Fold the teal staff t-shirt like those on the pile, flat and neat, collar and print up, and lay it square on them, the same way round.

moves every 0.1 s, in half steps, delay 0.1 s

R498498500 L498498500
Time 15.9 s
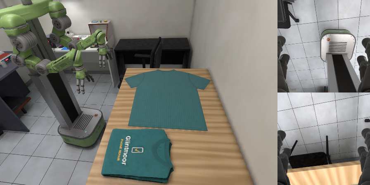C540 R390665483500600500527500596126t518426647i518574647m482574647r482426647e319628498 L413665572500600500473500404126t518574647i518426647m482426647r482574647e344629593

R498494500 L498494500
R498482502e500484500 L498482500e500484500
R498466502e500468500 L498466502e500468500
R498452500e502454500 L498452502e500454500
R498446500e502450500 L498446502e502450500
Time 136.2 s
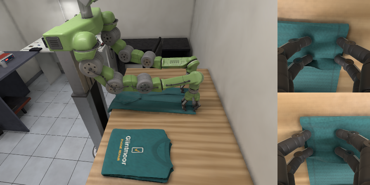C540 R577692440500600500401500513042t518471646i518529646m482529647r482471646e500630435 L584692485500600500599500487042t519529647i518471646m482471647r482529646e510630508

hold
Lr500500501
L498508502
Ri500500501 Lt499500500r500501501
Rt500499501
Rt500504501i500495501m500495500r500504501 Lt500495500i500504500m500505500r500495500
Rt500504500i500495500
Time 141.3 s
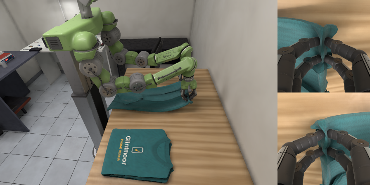C540 R572666441515599498402516513001t518495646i518512647m482511646r482493646e488629435 L577666486515599498598484487003t518507646i518487646m482490646r482508647e497630510

R473456502498500484500 L473456504498500486500
R471456504498500484500 L471456504498500486500
R471456506498500484500 L471456504498500484500
R471458504498500484500 L469458503498500484500
R469462503496500485500 L469460505498500484500
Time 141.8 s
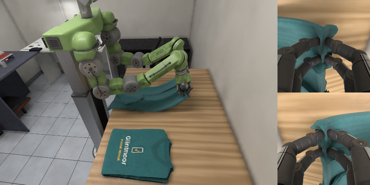C540 R565654441530595497406530512001t518494646i518512647m482511646r482493646e478631436 L571654486530595496595470488003t518507646i518488646m482490646r482508647e488633512

R469464503496500485500 L469464503498500484500
R469466503498500486500 L469468503498500486500
R469470505498500486500 L469470505498500486500
R469472505498500486500 L469472503498500486500
R469474503498500486500 L471474504498500486500
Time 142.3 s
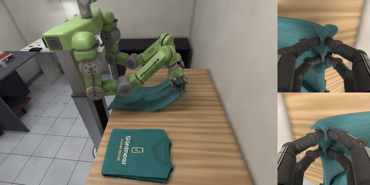C540 R558645442543590494411544511001t518494646i518511647m482511646r482493646e468635436 L563645487543590494589456488003t518508646i518488645m482491646r482508647e479636514

R471476504498500486500 L471476504498500486500
R473478504498500488500 L471478504498500488500
R473480504498500488500 L473480504500500488500
R473484504498500490500 L475482504500500490500
R477486503499500492500 L477486503499500492500
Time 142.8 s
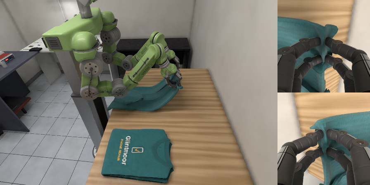C540 R551639443554584493417555511001t518494646i518511647m482510646r482493646e460638436 L557639488554584493583445489003t518508647i518488645m482491646r482509647e471640516

R486490502499500494500 L486492502499500494500
hold
hold
L498500500
hold
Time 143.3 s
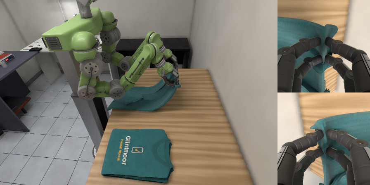C540 R549638444557582493419557510001t518494646i518511647m482510646r482493646e458639436 L555638489557582492581443489003t518508647i518488645m482491646r482509647e469641517

hold
hold
hold
hold
hold
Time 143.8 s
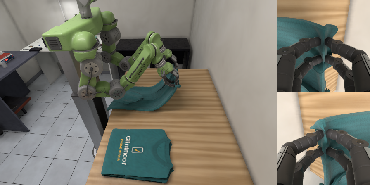C540 R549638444557582493419557510001t518494646i518511647m482510646r482493646e458639436 L554638488557582492581443489003t518508647i518488645m482491646r482509647e469641517

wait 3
B498500500
B491500500
B479501500
B466501500
B455501500
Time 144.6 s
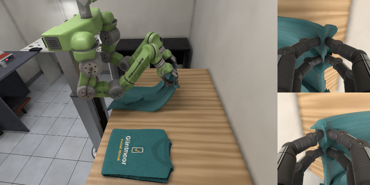C540 R545639444556582493418557510001t518494646i518511647m482510646r482493646e450639437 L550639489556582493582443489003t518508647i518488645m482491646r482509647e461641518

B447501500
B441502500
B436502500
B434502500
B434502500
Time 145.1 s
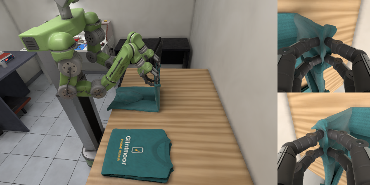C540 R509638449557582493419557510001t518494646i518511647m482510646r482493646e419639441 L515638494557582492581443489003t518508647i518488645m482491646r482509647e430641522

B436502500
B441502500
B448502500
B457502500
B468501500
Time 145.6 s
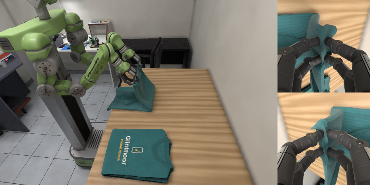C540 R480637453557582493419558510001t518494646i518511647m482510646r482493646e389639445 L486638498557582492581442489003t518508647i518488645m482491646r482509647e400641526

B479500500
hold
hold
hold
hold
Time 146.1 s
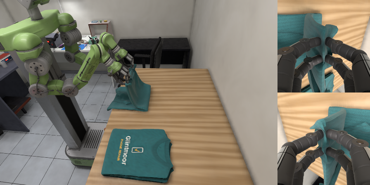C540 R474638454557582493419557510001t518494646i518511647m482510646r482493646e384639446 L480638499557582492581443489003t518508647i518488645m482491646r482509647e395641527

hold
hold
hold
hold
hold
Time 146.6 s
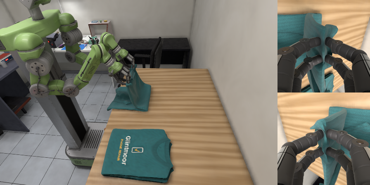C540 R474638454557582493419557510001t518494646i518511647m482510646r482493646e384639446 L479638499557582492581443489003t518508647i518488645m482491646r482509647e395641527

L502500500
hold
hold
hold
R498498500 L498498500 B499500500
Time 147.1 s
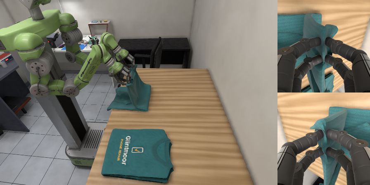C540 R474638454557582493419557510001t518494646i518511647m482510646r482493646e384639446 L480638499557582492581443489003t518508647i518488645m482491646r482509647e395641527

R504498501 L502500498 B497500500
R506498499 L506500499 B496500500
R506498499 L508498499 B495500500
R509498497 L510496500 B494500500
R512498498 L512498498 B492500500
